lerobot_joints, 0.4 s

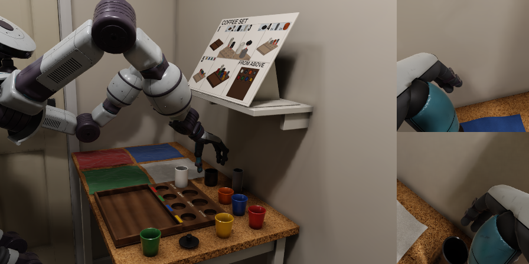R joints 5 133 -9 110 32 -15 107, 731 -522 92, 13 -2 -99, 98 -14 14, 86, tips 21 5 153, 30 111 154, 5 111 154. L joints 96 -10 -27 87 3 -114 30, 839 -112 264, 0 0 -100, -100 0 0, 119, tips 21 13 152, 30 -130 154, 6 -130 154. Torso joints 338. Base. Camera -231 -1388 570, 69 68 -26, 71 -71 4
{"right_j1.pos": 5.0, "right_j2.pos": 133.3, "right_j3.pos": -8.6, "right_j4.pos": 110.1, "right_j5.pos": 31.7, "right_j6.pos": -15.0, "right_j7.pos": 107.1, "right_grip.pos": 72, "right_thumb_x.pos": 21.2, "right_thumb_y.pos": 4.8, "right_thumb_z.pos": 153.4, "right_index_x.pos": 30.2, "right_index_y.pos": 111.2, "right_index_z.pos": 154.5, "right_middle_x.pos": 5.4, "right_middle_y.pos": 111.2, "right_middle_z.pos": 154.5, "left_j1.pos": 95.5, "left_j2.pos": -9.8, "left_j3.pos": -26.8, "left_j4.pos": 86.9, "left_j5.pos": 3.3, "left_j6.pos": -113.6, "left_j7.pos": 29.6, "left_grip.pos": 100, "left_thumb_x.pos": 21.4, "left_thumb_y.pos": 13.5, "left_thumb_z.pos": 151.9, "left_index_x.pos": 29.9, "left_index_y.pos": -129.6, "left_index_z.pos": 153.6, "left_middle_x.pos": 5.8, "left_middle_y.pos": -130.1, "left_middle_z.pos": 154.5, "t1.pos": 337.7, "forward.pos": 0.0, "left.pos": 0.0, "turn_left.pos": 0.0}

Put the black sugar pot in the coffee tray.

{"right_j1.pos": 0.7, "right_j2.pos": 129.6, "right_j3.pos": -4.9, "right_j4.pos": 108.9, "right_j5.pos": 29.5, "right_j6.pos": -17.5, "right_j7.pos": 106.3, "right_grip.pos": 72, "right_thumb_x.pos": 21.3, "right_thumb_y.pos": 5.0, "right_thumb_z.pos": 153.4, "right_index_x.pos": 30.2, "right_index_y.pos": 111.0, "right_index_z.pos": 154.5, "right_middle_x.pos": 5.5, "right_middle_y.pos": 111.4, "right_middle_z.pos": 154.5, "left_j1.pos": 95.5, "left_j2.pos": -9.8, "left_j3.pos": -26.8, "left_j4.pos": 87.0, "left_j5.pos": 3.3, "left_j6.pos": -113.6, "left_j7.pos": 29.6, "left_grip.pos": 100, "left_thumb_x.pos": 21.4, "left_thumb_y.pos": 13.5, "left_thumb_z.pos": 151.9, "left_index_x.pos": 29.9, "left_index_y.pos": -129.6, "left_index_z.pos": 153.6, "left_middle_x.pos": 5.8, "left_middle_y.pos": -130.1, "left_middle_z.pos": 154.5, "t1.pos": 337.7, "forward.pos": 0.0, "left.pos": 0.0, "turn_left.pos": 0.0}
